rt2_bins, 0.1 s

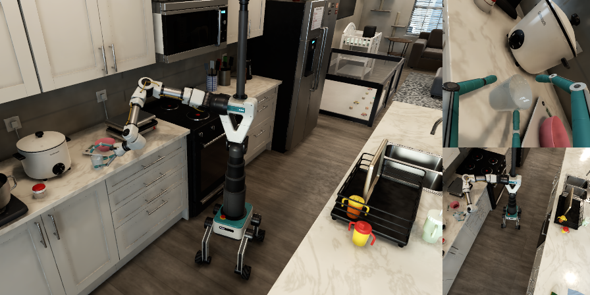R 524 -705 61, 28 -84 -46, -79 -47 39, 94, tips 0 -53 199, 46 26 199, -47 27 199. Base. Camera 1764 555 1051, -82 -31 -48, -37 93 3

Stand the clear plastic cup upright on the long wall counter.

0 125 137 134 128 128 128 118 128 128 128 128 128 128 128 128 128 128 128 128
